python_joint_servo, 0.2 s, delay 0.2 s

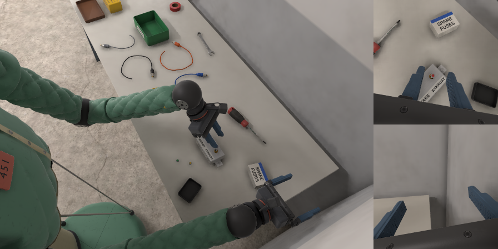R joints -1 -8 6 113 12 -27 150, 787 -241 141, 100 0 -7, 2 -98 20, 110. L joints 13 16 -27 123 -149 91 -9, 643 28 124, 35 -43 -83, -77 -63 0, 39. Torso joints 797. Camera 385 -319 908, 20 48 -85, 92 -39 0
right.servo_j([-0.011, -0.135, 0.100, 1.977, 0.207, -0.470, 2.617])
right.gripper.move(0.110)
left.servo_j([0.230, 0.283, -0.477, 2.143, -2.605, 1.595, -0.164])
left.gripper.move(0.039)
torso.move(0.797)

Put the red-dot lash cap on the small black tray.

left.servo_j([0.208, 0.280, -0.492, 2.096, -2.624, 1.534, -0.186])
left.gripper.move(0.024)
